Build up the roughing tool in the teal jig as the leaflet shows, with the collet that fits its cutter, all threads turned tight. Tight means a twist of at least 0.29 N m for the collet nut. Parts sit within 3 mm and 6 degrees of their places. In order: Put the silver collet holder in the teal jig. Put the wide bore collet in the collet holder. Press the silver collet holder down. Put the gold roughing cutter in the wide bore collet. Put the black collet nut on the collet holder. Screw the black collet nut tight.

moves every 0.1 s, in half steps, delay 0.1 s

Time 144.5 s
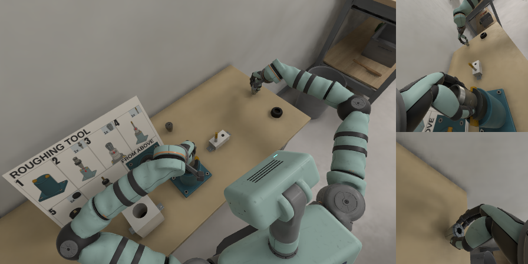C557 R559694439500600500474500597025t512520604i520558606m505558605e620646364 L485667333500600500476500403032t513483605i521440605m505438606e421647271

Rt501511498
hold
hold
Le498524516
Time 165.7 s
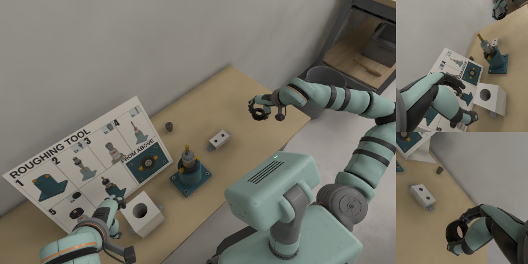C557 R551674385500600500428500569044t513510604i520566605m505567605e639638350 L445642282500600500512500401052t513493604i520429605m506429606e424650213

R428450440499486502500e440464518
R428452440499486502500e438462514
R428450440499484502500e433466513
R429450441499484502500e431466509
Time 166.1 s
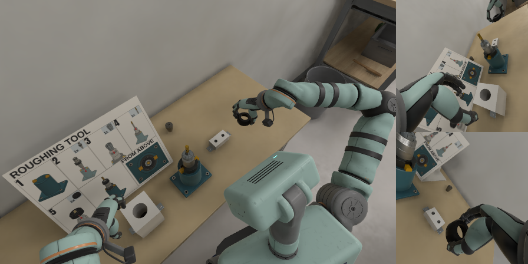C557 R534664372501600500421500561044t513510604i520566605m505567605e626630354 L445642282500600500512500401052t513493604i520429605m506429606e424651213

R429452441500486500500
R428450440502486501500
R428452440500486503500
R429452441499486502500
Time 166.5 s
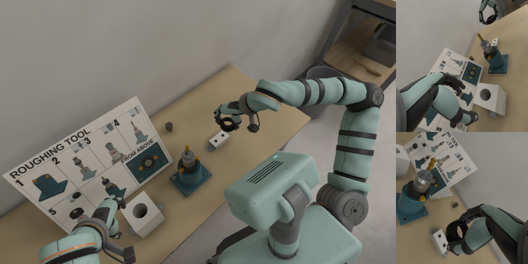C557 R515652357501600500414501550044t513510604i520566605m505567605e610622355 L445642282500600500512500401052t513493604i520429605m506429606e424651213

R429452441499486502500
R429450441500486503500
R429450441500486503500
R431454442500486503500
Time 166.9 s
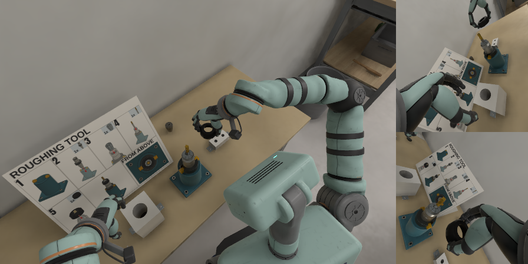C557 R499642344501600500409501541044t513510604i520566605m505567605e593616352 L445642282500600500512500401052t513493604i520429605m506429606e424651213

R436462446502484501500
R445478453502482501500
R468516472499480502500
R491550491499478502500
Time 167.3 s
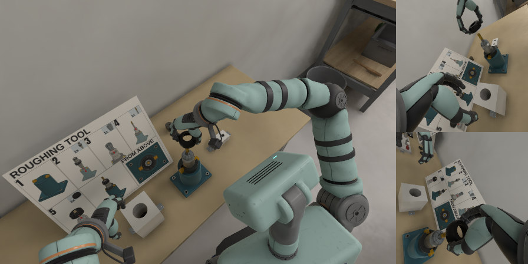C557 R485636333501600500404501529044t513510604i520566605m505567605e577612346 L445642282500600500512500401052t513493604i520429605m506429606e424650213

R504562501499480502500
R506554502499482502500
R504540498500486503500
R502526497502490501500
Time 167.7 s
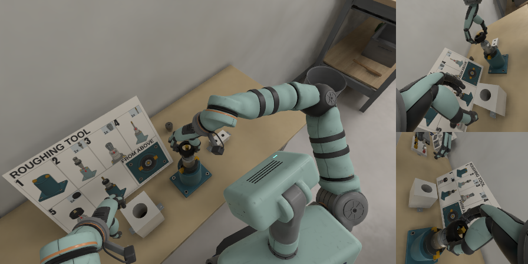C557 R484648333500600500401501516044t513510604i520566605m505567605e576619352 L445642282500600500512500401052t513493604i520429605m506429606e424650213

R504512498
hold
hold
R503496500
